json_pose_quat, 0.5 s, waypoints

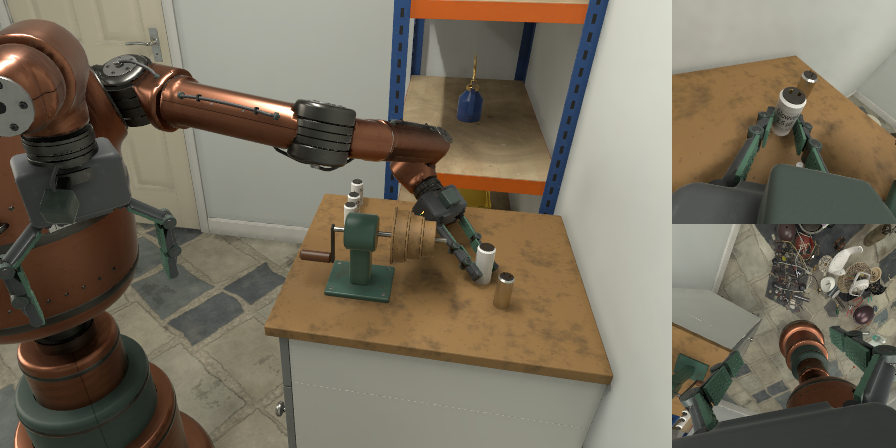R 505 75 1164, 0 0 -100, 0 -100 0, 138. L 505 749 926, 87 0 -50, 0 -100 0, 33. Camera 1043 41 1556, -71 47 -53, 55 83 0
{"right": {"position": [0.505, 0.075, 1.164], "rotation": [0.000, -1.000, -0.001, 0.001], "gripper": 0.138}, "left": {"position": [0.505, 0.749, 0.926], "rotation": [0.000, -0.865, 0.001, -0.502], "gripper": 0.033}}

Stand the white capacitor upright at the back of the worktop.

{"right": {"position": [0.505, 0.074, 1.164]}, "left": {"position": [0.505, 0.749, 0.922], "rotation": [0.003, -0.866, 0.002, -0.499], "gripper": 0.060}}
